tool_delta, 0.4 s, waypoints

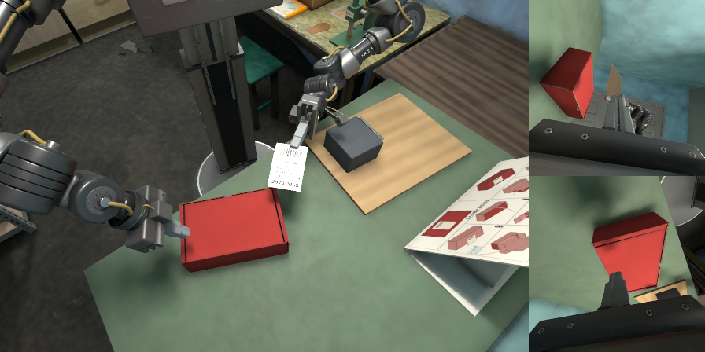R -202 567 227, 42 91 6, -16 0 99, 0. L 45 550 434, -39 0 -92, 0 -100 0, 0. Base. Camera 727, -4 84 54, 100 5 0

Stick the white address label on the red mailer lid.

R499500501 L393472623501543500499 B500500500
